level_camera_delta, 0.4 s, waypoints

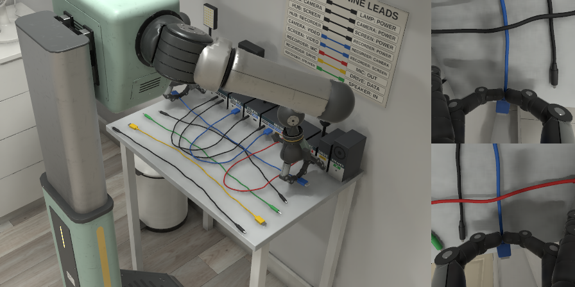R 272 1120 1289, 18 98 -5, 76 -10 64, 0, tips 0 -11 128, 23 93 137, 0 6 131, -23 91 138. L -107 1120 1728, 0 98 19, -82 11 -56, 0, tips 0 11 128, 23 -92 138, 0 -6 130, -23 -88 139. Base. Camera 1156, 1 61 79, 100 -2 0

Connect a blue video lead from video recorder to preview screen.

R500496500500501500500t500505497i500496502m500491495r500489506 L500496501500500500500t500496498i500505504m500508495r500507504 B500500500
